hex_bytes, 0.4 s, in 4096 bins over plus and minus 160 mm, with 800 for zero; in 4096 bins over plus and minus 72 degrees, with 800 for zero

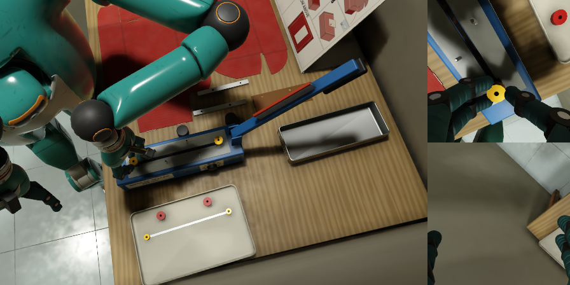R -360 544 50, -23 88 -42, 52 48 71, 126, tips 0 -75 146, 12 74 147, -12 74 147. L -227 731 223, 0 100 -1, -33 -1 -94, 11, tips 0 14 145, 12 -14 146, -12 -14 146. Base. Camera 829, -4 94 34, 100 5 0

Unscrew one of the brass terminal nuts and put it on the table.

80080080080080080000080080080080080080080080080081A7F88008007F82B1FEE800800800800800800800800800800800800
